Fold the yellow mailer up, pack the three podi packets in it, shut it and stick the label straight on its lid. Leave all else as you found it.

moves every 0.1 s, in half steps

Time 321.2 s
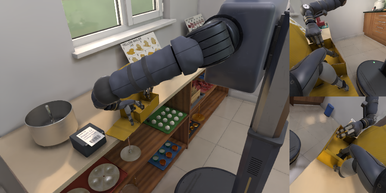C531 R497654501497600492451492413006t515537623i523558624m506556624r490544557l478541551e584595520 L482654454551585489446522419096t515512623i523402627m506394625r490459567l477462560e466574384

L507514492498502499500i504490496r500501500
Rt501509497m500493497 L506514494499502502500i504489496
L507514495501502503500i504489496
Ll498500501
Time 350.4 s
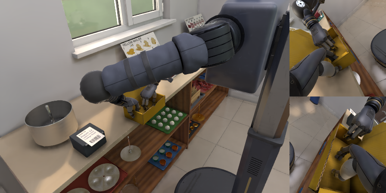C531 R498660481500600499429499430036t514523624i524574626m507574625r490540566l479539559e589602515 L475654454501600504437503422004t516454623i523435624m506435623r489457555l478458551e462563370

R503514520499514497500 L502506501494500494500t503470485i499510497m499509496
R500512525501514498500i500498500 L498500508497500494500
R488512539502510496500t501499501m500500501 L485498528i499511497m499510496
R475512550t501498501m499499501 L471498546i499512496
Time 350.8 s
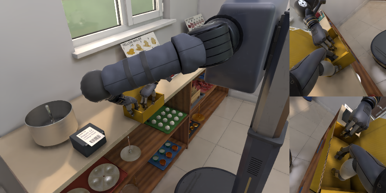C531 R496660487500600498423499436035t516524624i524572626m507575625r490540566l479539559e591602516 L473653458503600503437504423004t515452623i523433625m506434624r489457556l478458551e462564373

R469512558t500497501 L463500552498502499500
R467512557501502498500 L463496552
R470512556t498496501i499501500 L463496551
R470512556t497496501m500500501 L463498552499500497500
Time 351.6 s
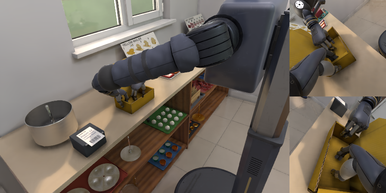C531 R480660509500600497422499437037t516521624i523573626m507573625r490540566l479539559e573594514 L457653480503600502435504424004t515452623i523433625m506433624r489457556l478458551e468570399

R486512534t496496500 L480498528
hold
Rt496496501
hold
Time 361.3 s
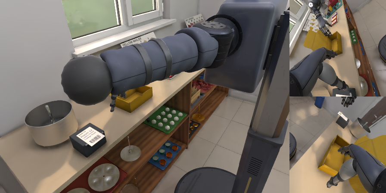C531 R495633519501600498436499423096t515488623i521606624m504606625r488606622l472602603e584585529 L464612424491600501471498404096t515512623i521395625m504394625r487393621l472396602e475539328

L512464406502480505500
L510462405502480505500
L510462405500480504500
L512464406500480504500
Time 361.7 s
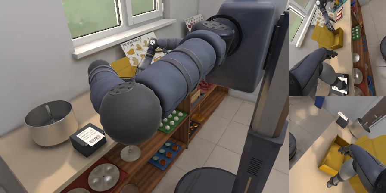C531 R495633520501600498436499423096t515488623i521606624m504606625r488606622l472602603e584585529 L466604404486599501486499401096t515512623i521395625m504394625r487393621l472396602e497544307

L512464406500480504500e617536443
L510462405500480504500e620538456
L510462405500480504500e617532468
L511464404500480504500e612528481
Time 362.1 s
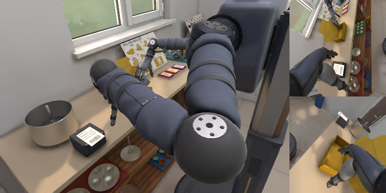C531 R495633520501600498436499423096t515488623i521606624m504606625r488606622l472602603e584585529 L469596383482598500502500400096t515512623i521395625m504394625r487393621l472396602e523552297

L510466410501480503500
L505478444
hold
L496500498498500499500
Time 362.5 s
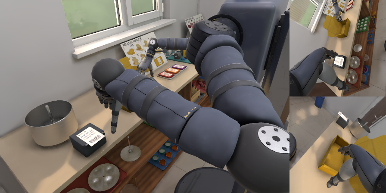C531 R495633519501600498436499423096t515488623i521606624m504606625r488606622l472602603e584585529 L471591371481598499511501401096t515512623i521395625m504394625r487393621l472396602e538555296

hold
hold
B500500498
B500500489
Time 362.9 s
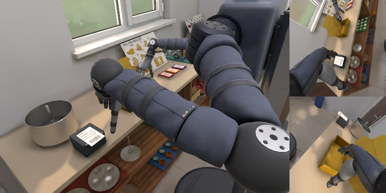C531 R495633520501600498436499423096t515488623i521606624m504606625r488606622l472602603e585585529 L470591371481598498511500401096t515512623i521395625m504394625r487393621l472396602e537555296

B500500475
R501502503 L500500504 B500500459
B500500446
R504500502 B500500437
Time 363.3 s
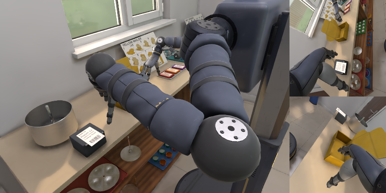C531 R508633530501600498428499431096t515488623i521606624m504606625r488606622l472602603e598585529 L466591385481598501499501400096t515512623i521395625m504394625r487393621l472396602e525555302

R504500502 L501498503 B500500432
B500500431
B500500434
B500500440
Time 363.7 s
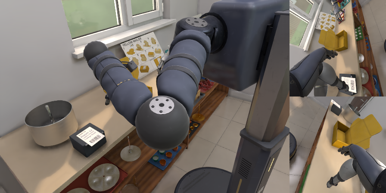C531 R535633544500600498415499447096t515488623i521606624m504606625r488606622l472602603e623585524 L464591411481598504479500402096t515512623i521395625m504394625r487393621l472396602e503555318

B500500450
B500500464
R498498499 L499500497 B500500479
R496498498 B502500490
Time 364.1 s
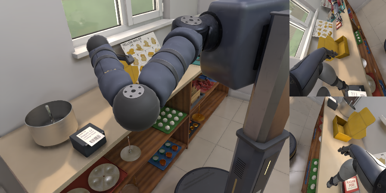C531 R551633550500600498409499458096t515488623i521606624m504606625r488606622l472602603e636585520 L465591426482598506468500405096t515512623i521395625m504394625r487393621l472396602e493555329

R495498497 L498500495 B511500488
B526499474
R501504507 L499502511 B540499457
B550498447
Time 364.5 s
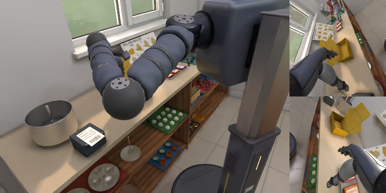C531 R557632561500600499406499465096t515488623i521606624m504606625r488606622l472602603e640585525 L463591443483598509460501408096t515512623i521395625m504394625r487393621l472396602e484555346

R501508510 B556497440
B557497437
R504498497 B555497441
B548498448
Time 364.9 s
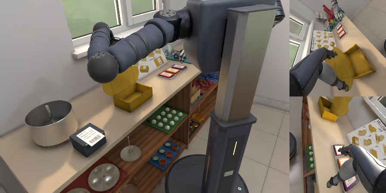C531 R575633586500600498402499480096t515488623i521606624m504606625r488606622l472602603e652585537 L462591486484598510446500416096t515512623i521395625m504394625r487393621l472396602e465555390

B537498460
R499498497 B524499475
L500498491502500501500 B510499491
R496492491 L499498486
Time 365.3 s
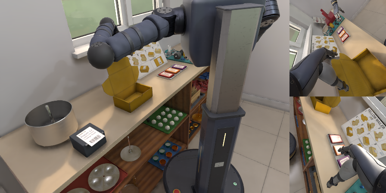C531 R588634600499600497400499491096t515488623i521606624m504606625r488606622l472602603e658585542 L465591513485598512437500422096t515512623i521395625m504394625r487393621l472396602e459554411

hold
R499498497
hold
L501500507
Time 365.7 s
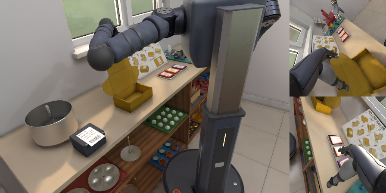C531 R587633599499600498400499491096t515488623i521606624m504606625r488606622l472602603e657585542 L465591511485598512437500422096t515512623i521395625m504394625r487393621l472396602e459555410

hold
hold
hold
hold
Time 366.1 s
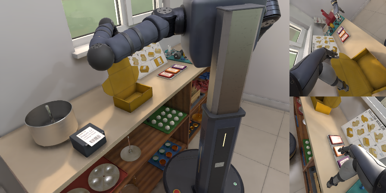C531 R587633599499600498400499491096t515488623i521606624m504606625r488606622l472602603e657585542 L465591511485598513437500422096t515512623i521395625m504394625r487393621l472396602e459555410

hold
hold
hold
hold
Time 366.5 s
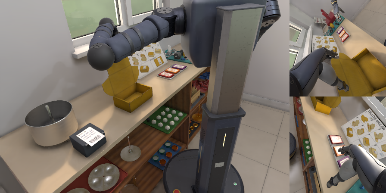C531 R587633599499600498400499491096t515488623i521606624m504606625r488606622l472602603e657585542 L465591511485598512437500422096t515512623i521395625m504394625r487393621l472396602e459555410

hold
hold
hold
hold
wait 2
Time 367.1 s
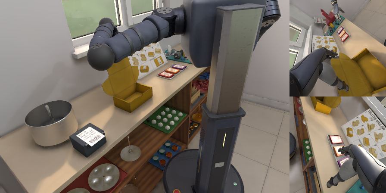C531 R587633599499600498400499491096t515488623i521606624m504606625r488606622l472602603e657585542 L465591511485598512437500422096t515512623i521395625m504394625r487393621l472396602e459555410

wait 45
L503498504500502500500
L503496511502508501500
L506496519506514501500e486490513
L509494525509520500500e482482517
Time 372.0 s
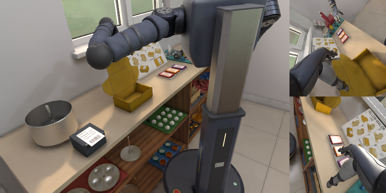C531 R587633599499600498400499491096t515488623i521606624m504606625r488606622l472602603e657585542 L465590513485598514434501425096t515512623i521395625m504394625r487393621l472396602e457554412

L511492533511524501500e475482530
L516490543512528502500e469482536
L521488550515532501500e465478547
L528486558518536501500e463476552
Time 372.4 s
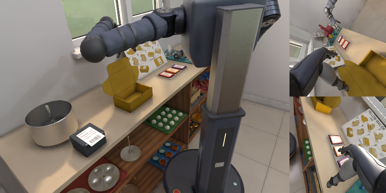C531 R587633599499600498400499491096t515488623i521606624m504606625r488606622l472602603e657585542 L469588523489596527419507442096t515512623i521395625m504394625r487393621l472396602e451549420

L533486565521538500500e461476563
L538486573523540499500e461476572
L544486578528540499500e464476576
L550488584531540497500e467478587
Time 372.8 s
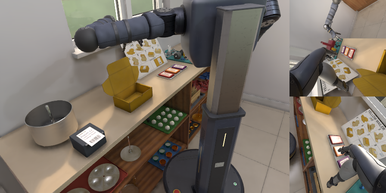C531 R587633599499600498400499491096t515488623i521606624m504606625r488606622l472602603e657585542 L478585539500589545405515471096t515512623i521395625m504394625r487393621l472396602e442544436

L556488590534538496500e472484594
L562490595534534496500
L568494596536530497500
L576500598537528495500
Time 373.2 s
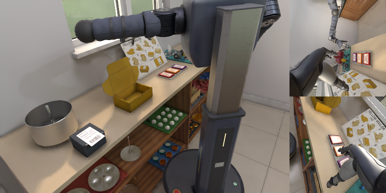C531 R587633599499600498400499491096t515488623i521606624m504606625r488606622l472602603e657585542 L492582561518575564402522502096t515512623i521395625m504394625r487393621l472396602e437541458

L581506598537524495500
L585510599536518497500
L588516598533510497500
L588524598528502495500
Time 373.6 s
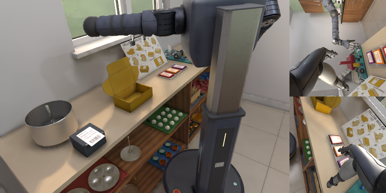C531 R587633599499600498400499491096t515488623i521606624m504606625r488606622l472602603e657585542 L511584583530556577405521521096t515512623i521395625m504394625r487393621l472396602e439542485

L583532599520492493500e538536607
L574540599507480490500e547536603
L562552600494468490500e553542592
L552568594479456489500e559548584
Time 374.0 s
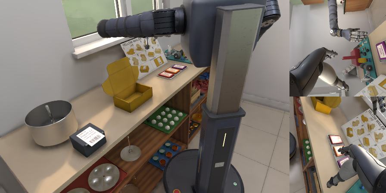C531 R587633599499600498400499491096t515488623i521606624m504606625r488606622l472602603e657585542 L526591603525549584404526513096t515512623i521395625m504394625r487393621l472396602e449551507

L541584579468450487500e562546574
L533592561461450488500e562544563
L526596539457452488500e559546550
L526600519451454489500e558546540
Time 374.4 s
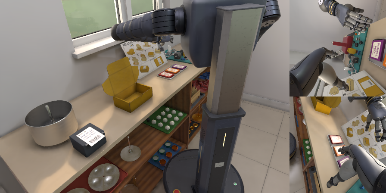C531 R587633599499600498400499491096t515488623i521606624m504606625r488606622l472602603e657585542 L534610619501568573409532472096t515512623i521395624m504394625r487393621l472396602e463560522

L527594501452458492500e556542535
L527586487455464494500e551536528
L528576479459468496500e548532524
L528566474462474498500e542528516
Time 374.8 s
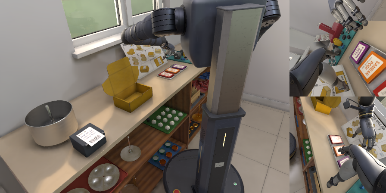C531 R587633599499600498400499491096t515488623i521606624m504606625r488606622l472602603e657585542 L541634616487591539426517435096t515512623i521395624m504394625r487393621l472396602e475568529

L525556470467480498500
L522544471473484499500
L518532476479488500500
L514520483485492499500
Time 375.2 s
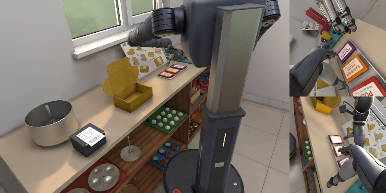C531 R587633599499600498400499491096t515488623i521606624m504606625r488606622l472602603e657585542 L545644609484597517435503424096t515512623i521395624m504394625r487393621l472396602e482572531

L507510490491496500500
L503504495
hold
hold
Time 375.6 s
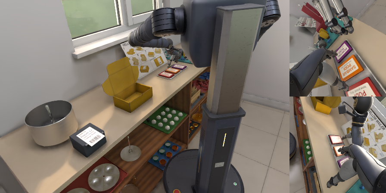C531 R587633599499600498400499491096t515488623i521606624m504606625r488606622l472602603e657585542 L547646608484598513437500423096t515512623i521395624m504394625r487393621l472396602e483572532

hold
hold
hold
L501500503
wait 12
R533496472501514503500 Lt500495501i500502500m500502500r500502500l500501501
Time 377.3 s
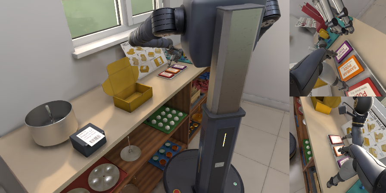C531 R587633599499600498400499491096t515488623i521606624m504606625r488606622l472602603e657585542 L547646608484598513437500423096t515512623i521395624m504394625r487393621l472396602e483572532

R565492442503528504500 L500506500t500490502i500510501m500510500r500511500l500507504
R580490427502532505500 L501534498500496500500t500490501i500512500m500512500r500513500l500508505
R577488428502534505500 L502564496t500493501i500509500m500511500r500511500
R576490432502534505500 L499566497500498500500t500495500i500502499m500505500l500505502
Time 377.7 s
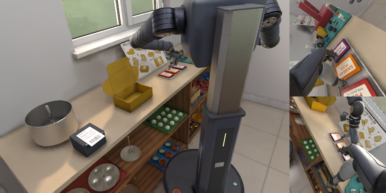C531 R603631585496600501401496514096t515488623i521606624m504606625r488606622l472602603e680587525 L547653608484598512438500422081t515502624i521408625m504405625r487405621l472403606e486577531

R572492434502532505500 L496546500t500496500i500501500m500501500
R573492433500532504500 L497522501t500487501i500506501m500502500l500502501
R571492436500530504500 Lt500497500i500502500
R544494460501518503500 L501500498t500501500i500499500m500501500
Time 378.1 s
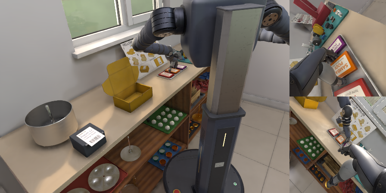C531 R619629571492600504408492538096t515488623i521606624m504606625r488606622l472602603e700578505 L546659608484598513438500421070t515494625i521410626m504408625r487407621l472406607e488580530

R514498487499506502500
hold
hold
hold
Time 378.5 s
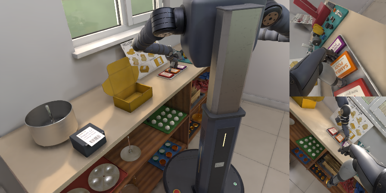C531 R620629569492600503409491540096t515488623i521606624m504606625r488606622l472602603e702576503 L546659608484598513438500421075t515498625i521408625m504408625r487407621l472406608e488580530

Li500501500
R502500501
R502502501
hold
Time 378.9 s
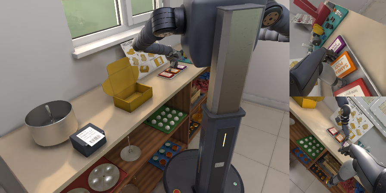C531 R621629569492600503409491540096t515488623i521606624m504606625r488606622l472602603e701576503 L546659608484598513438500421075t515498625i521408625m504408625r487407621l472406608e488580530

hold
hold
Lt500493500i500505500m500505500r500505500l500504502
Lt500491500
Lt500497500m500505500r500505500l500504501
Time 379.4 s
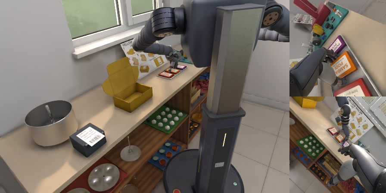C531 R621629569492600503409491540096t515488623i521606624m504606625r488606622l472602603e702576503 L546659608484598513438500421068t515494625i521411625m504411625r488411621l472410609e488580530

Lt500501500i500501500m499500500r500506500l500505501
Lt500495500i500504500m500502500l500504500
Lt500486500i500506501m500503500
Lt501481499i500509500m500505500
hold
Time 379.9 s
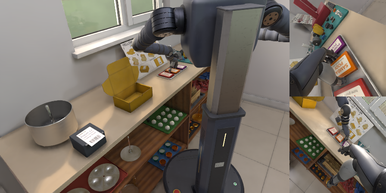C531 R621629569492600503409491540096t515488623i521606624m504606625r488606622l472602603e702576503 L546659608484598513438500421066t515493625i521412626m504412625r487415621l472415609e488580530

Li500510500m500506500r500502500l500501500
Lt500484499m500506499
Li500510500r500503500
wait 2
Le501512494
Le502528483
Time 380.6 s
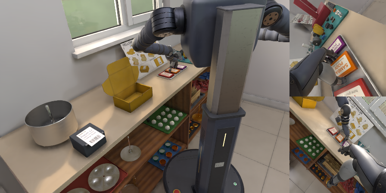C531 R621629569492600503409491540096t515488623i521606624m504606625r488606622l472602603e702576503 L546659608484598513438500421065t516492625i521413626m504412625r487416621l472416609e488581530

Le505538478
Le509540475
Le512540474
Le516540475
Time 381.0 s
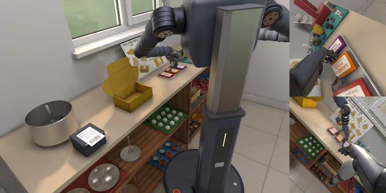C531 R621629569492600503409491540096t515488623i521606624m504606625r488606622l472602603e702576503 L546659608484598513438500421065t516492625i521413626m504412625r487416621l472416609e490589524

Le519540474
Lt499483499e523538474
Le525536475
Le529536475
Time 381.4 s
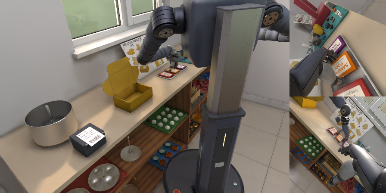C531 R621629569492600503409491540096t515488623i521606624m504606625r488606622l472602603e702575503 L546659608484598513438500421065t515492625i521413626m504412625r487416621l472416609e494597519

Le525528479
hold
hold
hold
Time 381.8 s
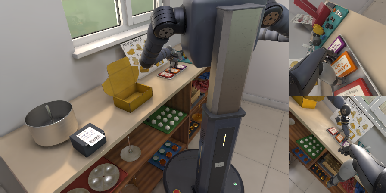C531 R621629569492600503409491540096t515488623i521606624m504606625r488606622l472602603e702576503 L546659608484598513438500421065t515492625i521413626m504412625r487416621l472416609e497601516

L500456496
L494416485
L476422460
L457454432
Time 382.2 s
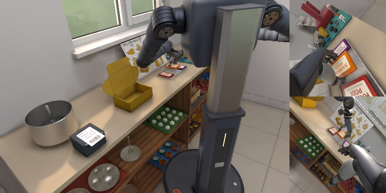C531 R621629569492600503409491540096t515488623i521606624m504606625r488606622l472602603e702576503 L544647604483598513438500421065t515492625i521413626m504412625r487417621l472416609e491600514

L445476416
L441486411
L441490411
L444490410
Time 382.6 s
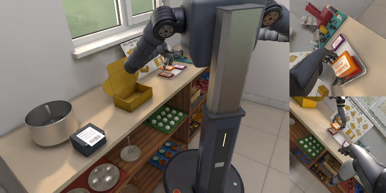C531 R621629569492600503409491540096t515488623i521606624m504606625r488606622l472602603e702576503 L532643585484598513438500421065t515492625i521413626m504412625r487417621l472416609e474601498

L444490410
L442490410
L442488410
L442490410
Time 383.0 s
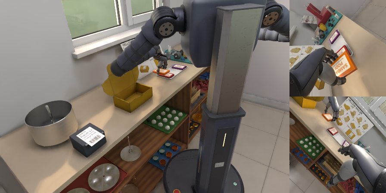C531 R621629569492600503409491540096t515488623i521606624m504606625r488606622l472602603e702576503 L519640565484598513438500421065t515492625i521413626m504412625r487417621l472416609e459594481

L441490411
L441490411
L444490410
L444490410
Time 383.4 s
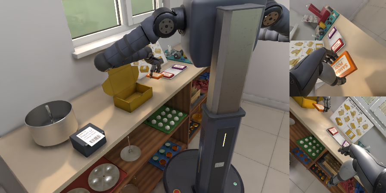C531 R621629569492600503409491540096t515488623i521606624m504606625r488606622l472602603e702576503 L508639548484598513438500421065t515492625i521413626m504412625r487417621l472416609e445577463

L443490412500500500500
L442490414
L450490421
L458492427e495358529
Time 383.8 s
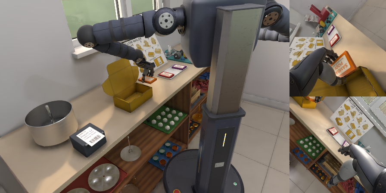C531 R621629569492600503409491540096t515488623i521606624m504606625r488606622l472602603e701576503 L494636527484598514438501421065t515492625i521413626m504412625r487417621l472416609e437542460

L455492428e506392506
L448490424500500500500e511410479
L443494421
L439502433
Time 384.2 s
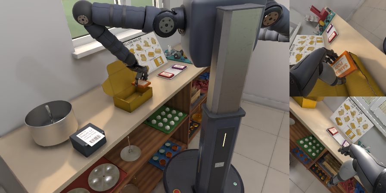C531 R621629569492600503409491540096t515488623i521606624m504606625r488606622l472602603e702576503 L484634511484598514438501422065t515492625i521413626m504412625r487417621l472416609e439522456

L438508446
L459508466497500501500
L484504487
Lt501483499r501502500
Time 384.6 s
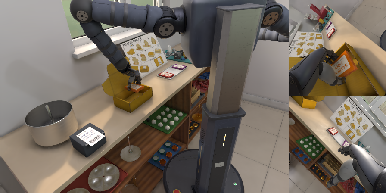C531 R621629569492600503409491540096t515488623i521606624m504606625r488606622l472602603e702576503 L475635503484598513438500422065t515492625i521413626m504412625r487417621l472416609e441519448

L500500500
hold
L500502500
L493524505
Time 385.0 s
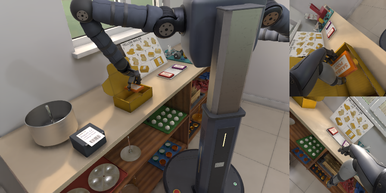C531 R621629569492600503409491540096t515488623i521606624m504606625r488606622l472602603e702576503 L475636503484598513438500422065t515492625i521413626m504412625r488417621l472416609e441519448

L484554512
L486564513
L491560509
L494556503
